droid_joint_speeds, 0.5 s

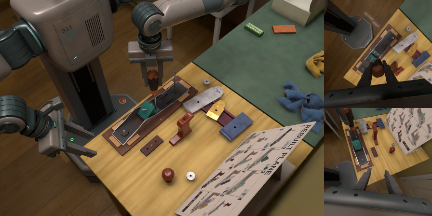R joints 112 72 -94 134 -74 67 2, 469 -246 194, 25 44 -86, 87 -49 0, 51. L joints 104 23 -79 122 -71 97 -120, 435 46 202, 1 0 -100, 66 75 1, 35. Torso joints 642. Base. Camera 906 -346 959, -41 37 -83, 70 71 -3

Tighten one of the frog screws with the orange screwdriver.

[0.00, 0.00, 0.00, 0.00, 0.00, 0.00, 0.00, 0.61, 0.13, 0.01, -0.10, -0.03, 0.07, -0.08, 0.71, 0.99, 0.000, 0.000, 0.000, 0.000]
